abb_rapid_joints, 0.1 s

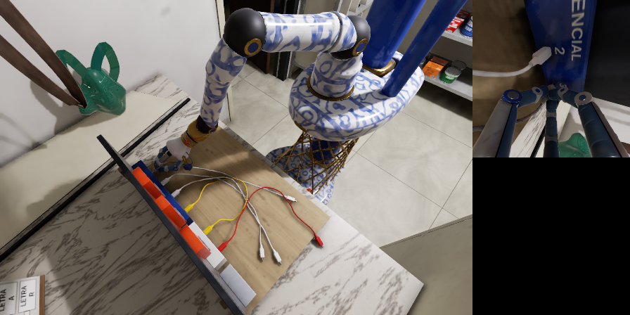R joints 13 66 -10 98 -12 -45 44, 695 -200 66, 85 -17 -50, 32 -59 75, 4, tips 0 -13 145, 3 2 142, -12 7 146. Torso joints 588. Base. Camera 678 315 772, -28 -44 -85, -79 61 -6
MoveAbsJ [12.7,66.1,-9.5,97.6,-12.2,-45.0,44.5], vmax, fine, tool0;
g_MoveTo 4.5;
Set_thumb [0.0,-13.4,145.3];
Set_index [3.2,2.1,141.9];
Set_middle [-11.5,6.9,145.7];
Set_torso [587.9];
Set_base [0.0,0.0,0.0];

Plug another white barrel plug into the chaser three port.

MoveAbsJ [12.7,66.5,-9.4,96.3,-12.3,-44.2,44.6], vmax, fine, tool0;
g_MoveTo 0.0;
Set_thumb [-1.0,0.6,138.3];
Set_index [0.2,0.1,140.9];
Set_middle [2.5,-9.1,134.7];
Set_base [0.1,-0.1,0.0];
